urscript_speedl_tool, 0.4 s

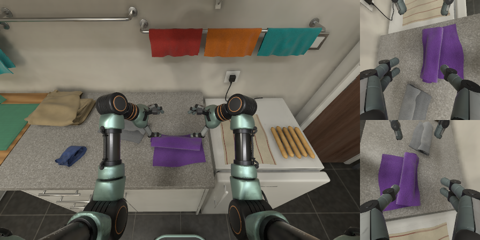R 53 540 428, -60 74 30, -1 -38 93, 84, tips 0 -51 145, 12 50 147, -12 50 146. L -92 537 428, 50 80 34, 0 38 -92, 84, tips 0 51 146, 12 -50 146, -12 -50 147. Base. Head 0 50. Camera 868, 0 77 64, 100 0 0

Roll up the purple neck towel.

speedl(in_tool([0.005, 0.001, 0.004, 0.00, 0.00, 0.00]), a=5) # right
rq_move(84) # right
set_thumb([0.000, 0.000, 0.000]) # right
set_index([0.000, 0.000, 0.000]) # right
set_middle([0.000, 0.000, 0.000]) # right
speedl(in_tool([-0.006, -0.001, -0.002, 0.00, 0.00, 0.00]), a=5) # left
rq_move(83) # left
set_thumb([0.000, 0.000, 0.000]) # left
set_index([0.000, 0.000, 0.000]) # left
set_middle([0.000, 0.000, 0.000]) # left
set_base([0.001, 0.004, 0.000])
set_head([0.00, 0.00])
